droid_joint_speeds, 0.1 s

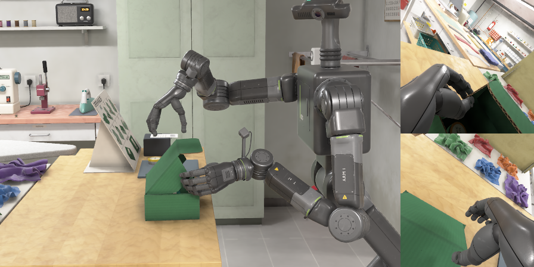R joints 83 17 -62 97 55 -100 68, 497 0 225, -10 10 -99, 99 3 -10, 74, tips 15 2 124, 21 91 125, 4 91 125, -13 92 121, -27 90 109. L joints -3 18 -28 132 -49 -66 136, 450 186 127, 93 -32 -19, -33 -94 -1, 0, tips 16 -44 122, 21 -58 125, 4 -58 125, -13 -55 121, -28 -56 109. Torso joints 314. Base. Camera 467 1941 581, -3 -98 -19, -100 4 -1

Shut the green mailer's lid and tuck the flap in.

[0.37, -0.46, -0.40, -0.68, 0.48, -0.07, -0.06, 0.23, 0.000, 0.000, 0.000, 0.000, 0.000, 0.000, 0.000, 0.000, 0.000, 0.000, 0.000, 0.000, 0.000, 0.000, 0.000, 0.00, 0.00, 0.00, 0.00, 0.00, 0.00, 0.01, 0.99, 0.000, 0.000, 0.000, 0.000, 0.000, 0.000, 0.000, 0.000, 0.000, 0.000, 0.000, 0.000, 0.000, 0.000, 0.000, 0.001, 0.000, 0.000, 0.00]
